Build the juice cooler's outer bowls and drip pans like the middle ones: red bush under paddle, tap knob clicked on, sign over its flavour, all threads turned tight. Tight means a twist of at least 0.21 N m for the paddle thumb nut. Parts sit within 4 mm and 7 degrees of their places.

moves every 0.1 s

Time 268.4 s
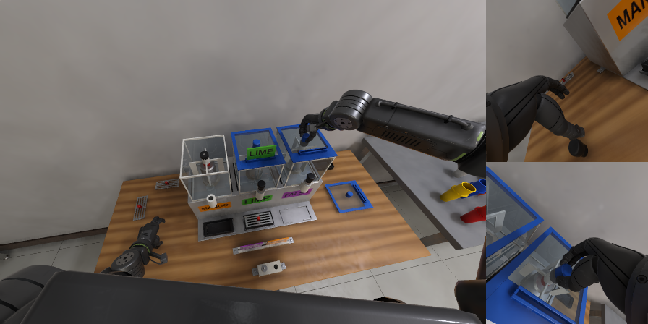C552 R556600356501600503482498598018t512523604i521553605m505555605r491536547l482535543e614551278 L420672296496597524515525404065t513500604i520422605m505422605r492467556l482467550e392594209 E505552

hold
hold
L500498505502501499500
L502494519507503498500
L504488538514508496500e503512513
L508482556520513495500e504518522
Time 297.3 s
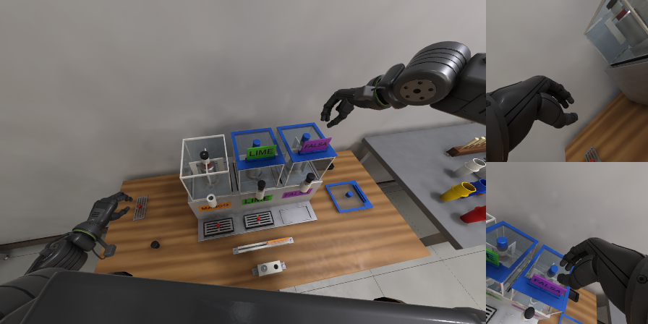C552 R560571341480598503490495599012t512527604i520552605m506552605r491534555l482533550e623532260 L402633308504582557494557418016t513475605i520446605m505447605r492466556l482467550e395584195 E505552

B499494511
R501500498 B498486522
B498479534
B498471545
B497465555
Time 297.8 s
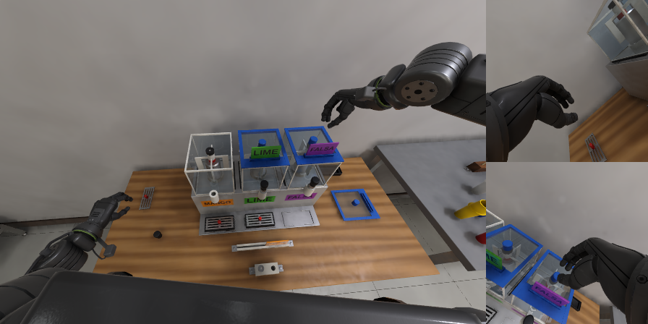C552 R560571341480598503490495599012t512527604i520552605m506552605r491534555l482533550e623532258 L403633308504582557494557418016t513475605i520446605m505447605r492466556l482467550e394584197 E505552

B497460564
B497456571
B498452577
B497449581
B497448583
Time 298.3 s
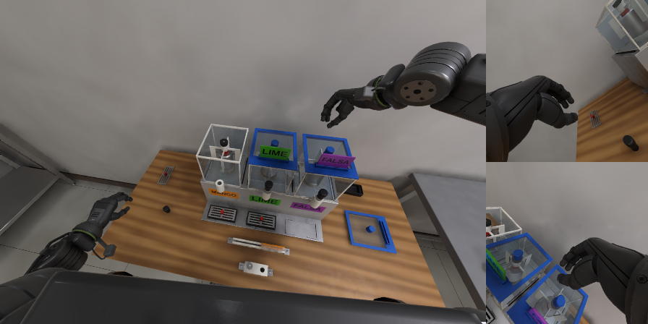C552 R560571341480598503490495599012t512527604i520552605m506552605r491534555l482533550e622532257 L402633308504582557494557418016t513475605i520446605m505447605r492466556l482467550e393584199 E505552

B497449582
B498450580
B498452576
B497455571
B497460564
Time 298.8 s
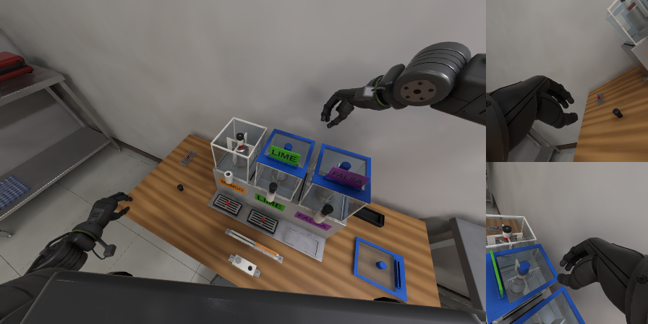C552 R560571341479598503490495599012t512527604i520552605m506552605r491534555l482533550e621532258 L402633308504582557494557418016t513475605i520446605m505447605r492466556l482467550e392584198 E505552

B497465556
B498472546
R498499500 B498479535
B499486523
B499493511
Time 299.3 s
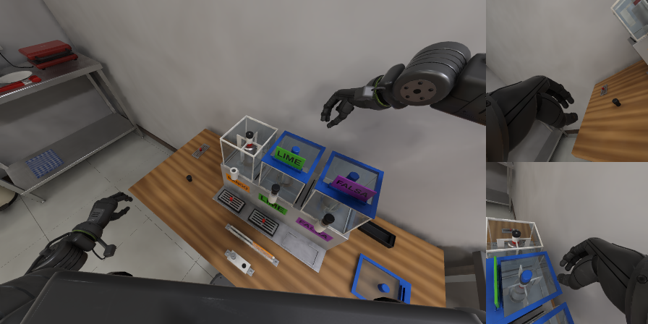C552 R560571341479598503490495599012t512527604i520552605m506552605r491534555l482533550e622532260 L402633308504582557494557418016t513475605i520446605m505447605r492466556l482467550e394584195 E505552

hold
hold
hold
hold
hold
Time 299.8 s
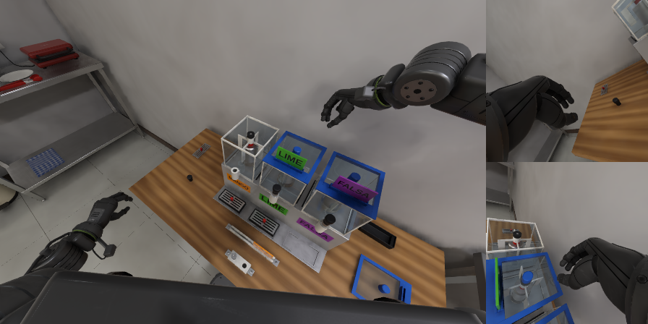C552 R560571341480598503490495599012t512527604i520552605m506552605r491534555l482533550e623532260 L402633308504582557494557418016t513475605i520446605m505447605r492466556l482467550e396584195 E505552

hold
E493508
E484520
E479526
hold
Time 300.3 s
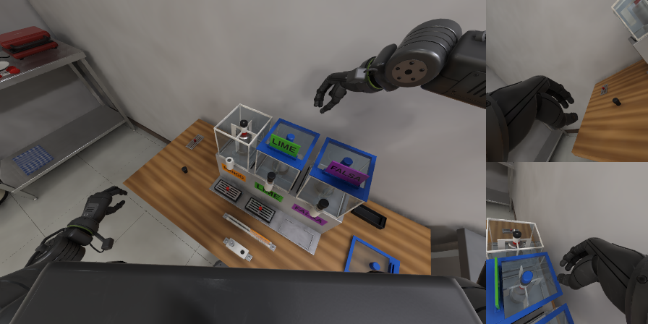C556 R553570345479598502484495599012t512527604i520552605m506552605r491534555l482533550e621531268 L398632303501582557498557418016t513475605i520446605m505447605r492466556l482467550e398583190 E501556

hold
hold
hold
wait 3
L504505509497500500500t500503500i500496500m500496500
L507512520495500500500t500509500i500491500m500490500
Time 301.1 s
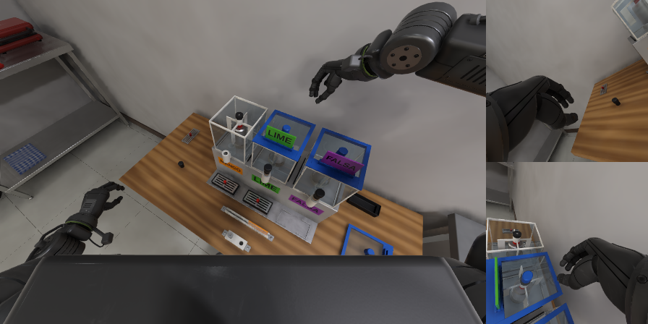C557 R551569346479598501482495598012t512527604i520552605m506552605r491534555l482533550e620530271 L397632303500583556500556417020t513477605i520444605m505444605r492466556l482467550e398582189 E500557

L512520534491500500500i500491500
L515525543489501500500
L518529550486501500500
L519531554485501500500
L519532555484500500500
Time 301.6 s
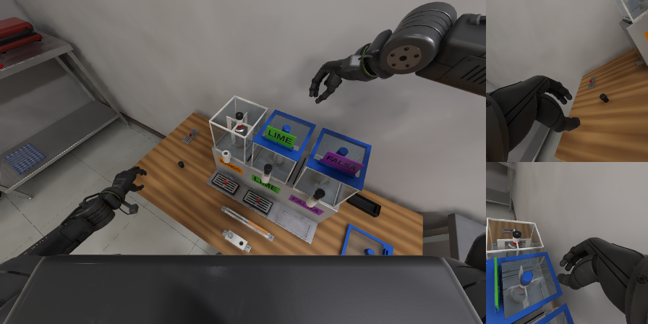C557 R551569346480598501482495598012t512527604i520552605m506552605r491534555l482533550e620530271 L405645323501591540499540409035t513484605i520437605m505437605r492466556l482467550e384584215 E500557

L518532555484500501500
L517532555484500501500
L518532556484501501500
L520533557484501500500
L522532557485501500500
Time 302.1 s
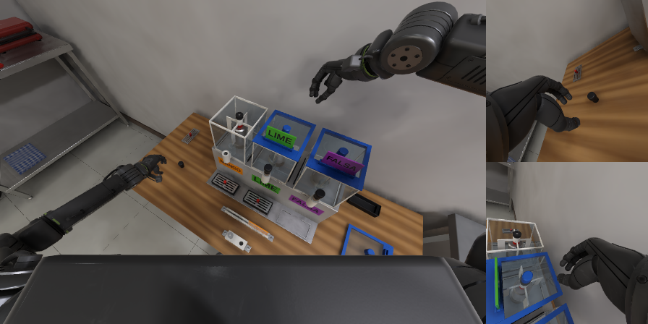C557 R551569346480598501482495598012t512527604i520552605m506552605r491534555l482533550e620530271 L412660346500598517499517402035t513484605i520437605m505437605r492466556l482467550e385590248 E500557

L522532554486501500500
L520531548488501500500
L517529538490501500500
L513526528493501499500
L509521517
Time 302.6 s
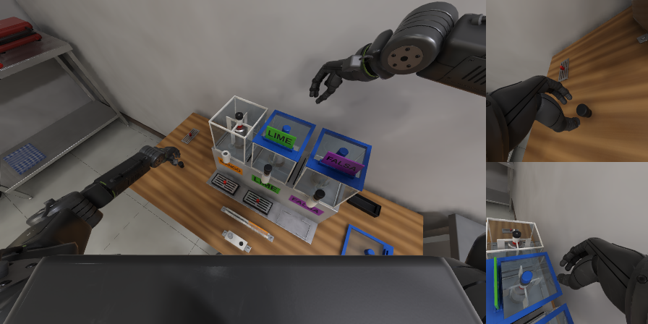C557 R551569346479598501482495598012t512527604i520552605m506552605r491534555l482533550e620530270 L418674363500600501498501400035t513484605i520437605m505437605r492466556l482467550e401597272 E500557

L505516508499500500500
L502509502
L501504499
L501501499500500500500
L501500499
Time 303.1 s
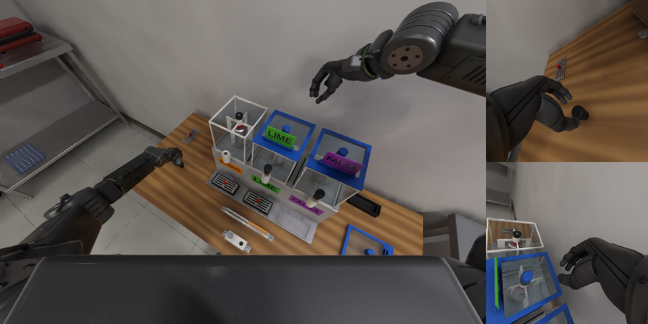C557 R551569346479598501482495598012t512527604i520552605m506552605r491534555l482533550e620530270 L419677365500600500498500400035t513484605i520437605m505437605r492466556l482467550e406599276 E500557

hold
hold
L500503499
L500507499
L500513499
L501516499t500496500i500503500m500503500
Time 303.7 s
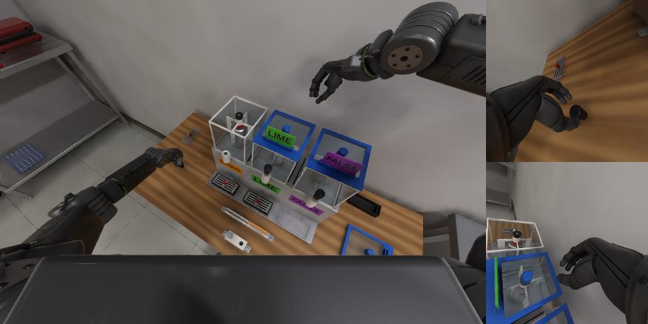C557 R551569346479598501482495598012t512527604i520552605m506552605r491534555l482533550e620530270 L419680365500600500498500400035t513484605i520437605m505437605r492466556l482467550e408599277 E500557

L500515499t500494500i500505500m500505500
L501511499i500505500m500505500
Lt500495500i500505500m500505500
Lt500496500i500505500m500505500
Lt500498500i500505500m500501500
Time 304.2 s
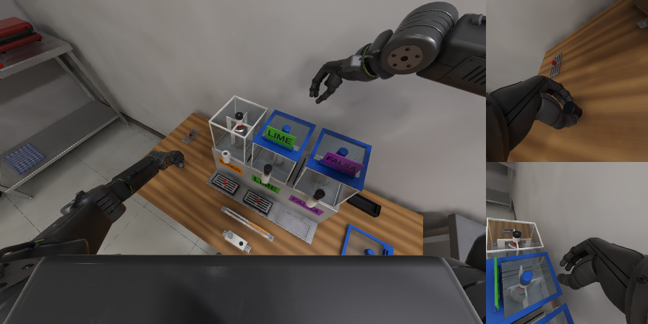C557 R551569346479598501482495598012t512527604i520552605m506552605r491534555l482533550e620530270 L419684365500600500498500400022t513478605i520444605m505443606r492466556l482467550e411601279 E500557

Lt500501500i500505500
Lt500495499i499502500m500503499
Lt501488497i499503499m500506498r500500498l500500498
Lt501489498m500505499
Lt501489497i499504498m500505498r500500497l501500498
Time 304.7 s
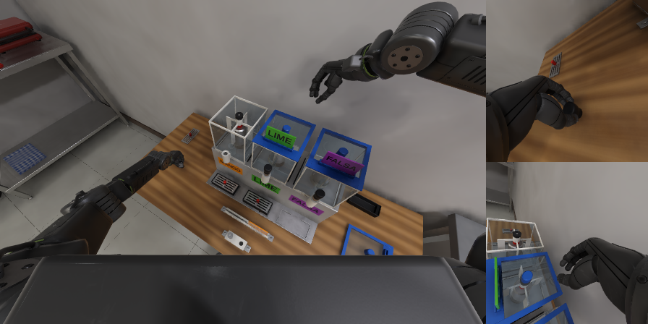C557 R551569346479598501482495598012t512527604i520552605m506552605r491534555l482533550e620530270 L419684365500600500498500400020t513477605i520445606m505444605r492467554l482467549e411601279 E500557

Lt501489497l501500498
Lm500506498r500500498
Lt501489497i499505499r500500498l500500498
L500499499t501488497r500500498l500500498
L500495499r500500498
L500491498r500500498l500500498
L504486494500502500500i499506498r500500498
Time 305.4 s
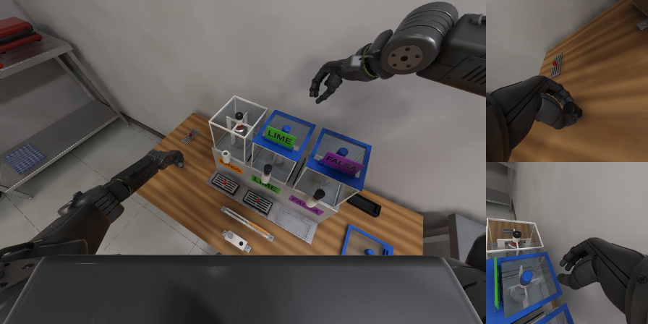C557 R551569346479598501482495598012t512527604i520552605m506552605r491534555l482533550e620530270 L419683365500600500498500400020t513477604i520445605m505444605r492467550l482467545e410600278 E500557

L509483488500504500500t501487496m500507497r500499498l500499498
L516482479500507500500
L522482470500510500500t501485496i499507498m499508497
L530484461500513500500r500499499l500499500
L535486454500515499500
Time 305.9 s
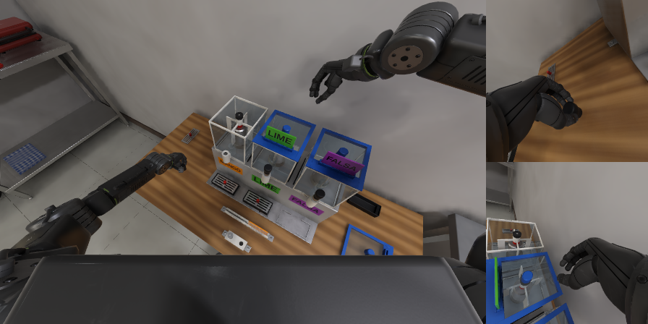C557 R551569346479598501482495598012t512527604i520552605m506552605r491534555l482533550e620530270 L428675354499600500485500401019t513477604i520445605m505444605r492465548l482466543e401599269 E500557

L539487449500517499500e477492474
L540488447500517499500
L541488447499518499500r499499499
L541489447499518499500
L541488447499518499500
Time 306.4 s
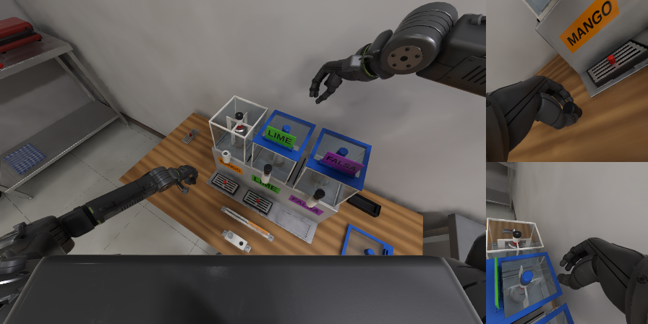C557 R551569346479598501482495598012t512527604i520552605m506552605r491534555l482533550e620530270 L445670332500600501460500408019t513477604i520445605m504444605r491464547l482465543e392596258 E500557

L540489447500518500500
L541489447499518500500
L541489447499518500500
L541488447499518499500
L541488447500518499500
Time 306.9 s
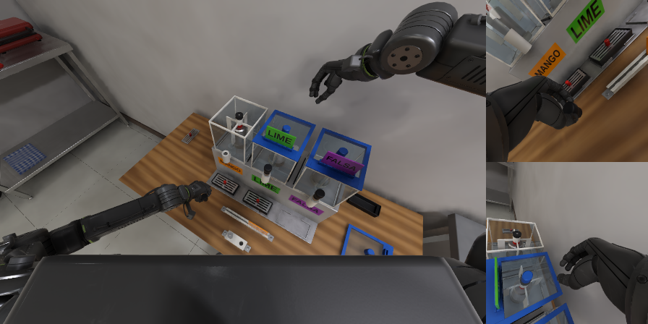C557 R551569346479598501482495598012t512527604i520552605m506552605r491534555l482533550e620530270 L462665310500600500438500422019t513477604i520445605m504444605r491464547l482465543e390596252 E500557

L540489447500518499500
L540489447499518499500
L540489448499518500500
L540489449499517500500e509511498
L536493453500515500500e511513499
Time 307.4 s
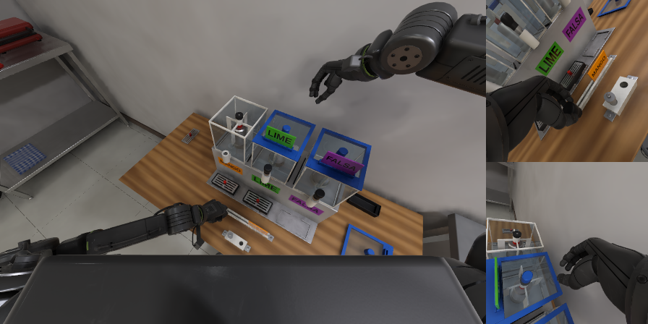C557 R551569346479598501482495598012t512527604i520552605m506552605r491534555l482533550e620530271 L480661287500600500420500441019t513477604i520445605m504444605r491464547l482465543e392600249 E500557

L531497460500513499500e511513498
L523503469499510499500
L516507478499508499500
L508511487t500486495r500499500
L504512494500502500500
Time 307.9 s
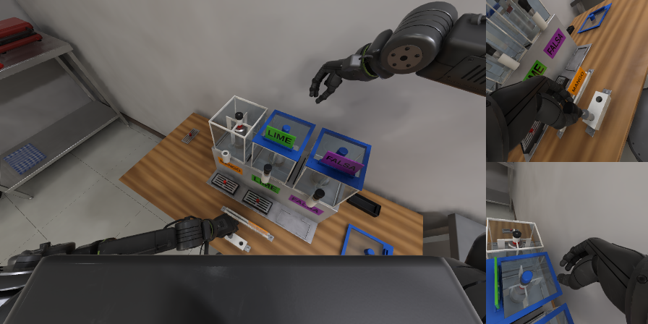C557 R551569346479598501482495598012t512527604i520552605m506552605r491534555l482533550e620530271 L488663277500600500413500451019t512477604i520445605m504444605r491464547l482465543e396604248 E500557

hold
L500504499
L499501499
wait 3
L500500498
L501501498499500499500
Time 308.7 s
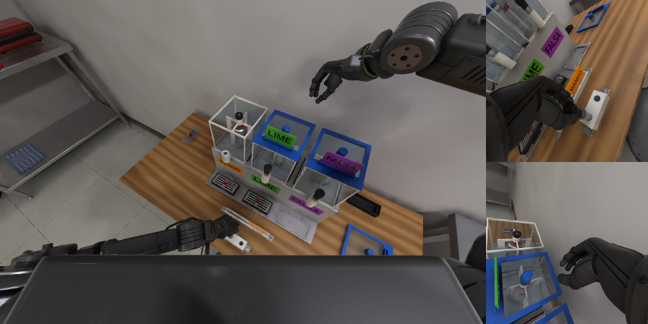C557 R551569346479598501482495598012t512527604i520552605m506552605r491534555l482533550e620530271 L488664276500600500413500451019t512477604i520445605m504444605r491464547l482465543e397605247 E500557

L501502498
L501503498
L500504499
L500505499
L499506499
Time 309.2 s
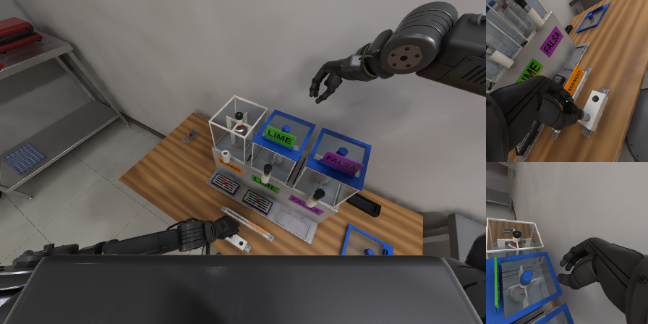C557 R551569346479598501482495598012t512527604i520552605m506552605r491534555l482533550e620530271 L489666276501600499413500451019t512477604i520445605m504444605r491464547l482465543e397605247 E500557

L499506499
L500505499
L500502499
hold
hold
hold
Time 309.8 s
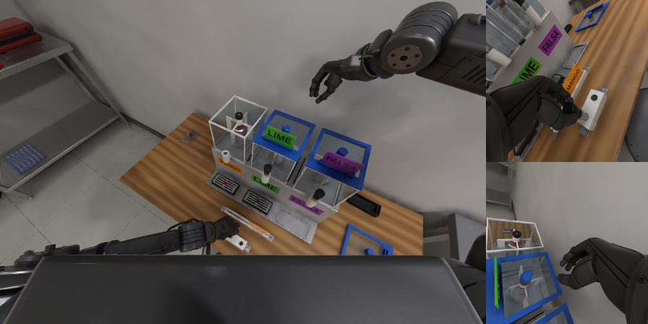C557 R551569346479598501482495598012t512527604i520552605m506552605r491534555l482533550e620530271 L489668276501600499413500451019t512477604i520445605m504444605r491464547l482465543e398606246 E500557

hold
Lt500489498i500505499m500506498
L500499499t500496499i500502499m500502499
L500498499t500501500i500499500m500499500
L500497499i500498500m500499500
L499494500501500501500t500501500i500498500m500498500
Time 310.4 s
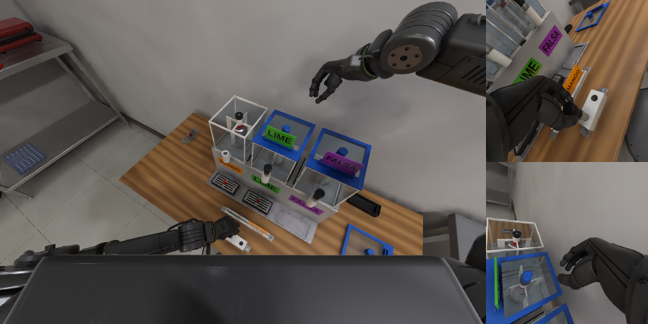C557 R551569346479598501482495598012t512527604i520552605m506552605r491534555l482533550e620530271 L489667276501600499413500451023t512479604i520444605m504442605r491464547l482465543e397606247 E500557

L499490501t500502500i500498500m500498500
L499488500
L499488500t501497500i500502500m501503500r500503509l501502507
L499491499t501495500i500504500m501505500
L499494499i500504500
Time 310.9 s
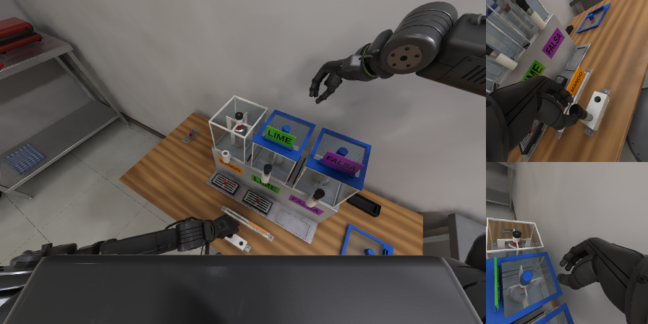C557 R551569346479598501482495598012t512527604i520552605m506552605r491534555l482533550e620530271 L488663276500600500413500451019t512476604i520445605m505445605r491467555l482467549e397605247 E500557

L500497499t500496500i500504500m500505500
L500498499i500504500m500505500
Lt500497500i500505500m500505500
L500500499t500497500i500505500m500505500
L499502499t500497500i500505500m500505500
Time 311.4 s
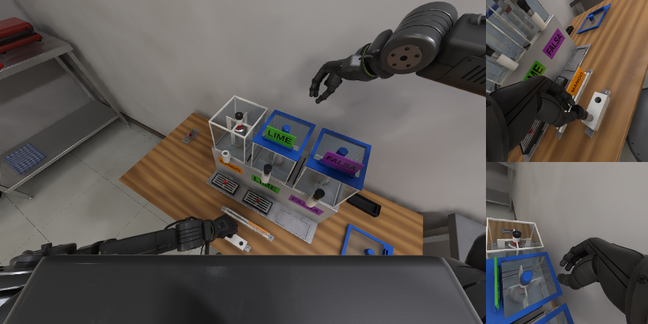C557 R551569346479598501482495598012t512527604i520552605m506552605r491534555l482533550e620530271 L488662276500600500413500451007t513472604i520452605m505452605r491467556l482467550e397605247 E500557

Lt500496500i500505500m500505500
L500503499t500496500i500505500m500505500
L500504499t500496500i500504500m500504500
L500505499t500496500
L500507499t500496501
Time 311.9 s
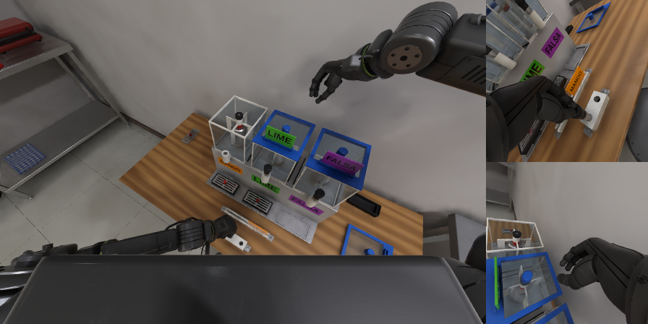C557 R551569346479598501482495598012t512527604i520552605m506552605r491534555l482533550e620530271 L488664276500600500413500451000t513467604i520458606m505458605r491467556l482467550e397605247 E500557

L500508500t500497500
L499510499t501486494i498507497m499506496r500499499l500500499
L499511500t502479490i497510495m499509494r500500498l500500498
L499512500t507459469i492522487m497520485r500500497
L498512500t508461469m498520485l501500498
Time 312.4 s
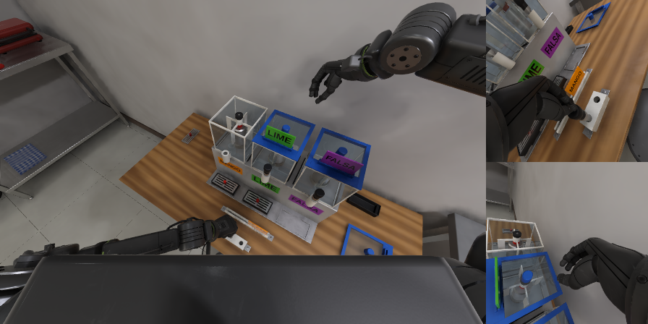C557 R551569346479598501482495598012t512527604i520552605m506552605r491534555l482533550e620530271 L489665277501600500413501452000t513458602i519464603m504460603r491467553l482467548e397606247 E500557

Lt508465472i494517490m498519486r500500498l501500498
Lr500500498
Lr500500498l500500498
Li495516490r500500498
L497510499t507469476i495514491m498518488r500500498l500500498
L497506499t505474482i496511493m499514491r500500498
L497501499t504478486i497508495m499512493
